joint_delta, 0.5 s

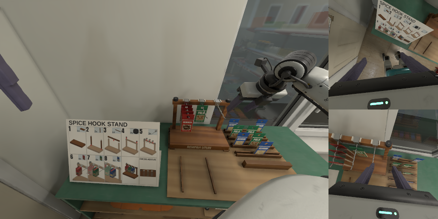R joints 132 111 -106 124 -110 97 42, 353 -552 1074, 42 -26 -87, -54 -84 0, 67. L joints 149 25 -119 82 141 -101 47, 414 151 1279, 0 0 -100, 0 -100 0, 128. Torso joints 401. Base. Head -30 36. Camera 146 -44 1386, 70 -41 -59, -50 -87 0

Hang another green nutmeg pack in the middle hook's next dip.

R476684530450459440275500 L500500500500500500500500 B500500500 E501500
